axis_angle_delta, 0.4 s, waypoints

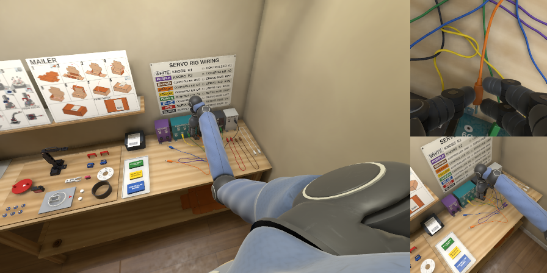R 863 -488 93, -1 -4 -100, 1 100 -4, 6, tips 0 -15 176, 15 14 178, -15 13 178. Base. Head -34 45. Camera 126 -51 944, 59 -39 -71, -55 -83 0

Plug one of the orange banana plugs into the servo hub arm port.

position: -0.8 -8.5 -0.9; rotation: -0.13 -0.02 -0.99 13.4; gripper: 0.0; thumb: 0.0 1.6 -0.7; index: 0.0 -1.4 -0.5; middle: 0.0 -1.3 -0.5
base: 0.0 0.0 0.0
head: 0.1 0.0
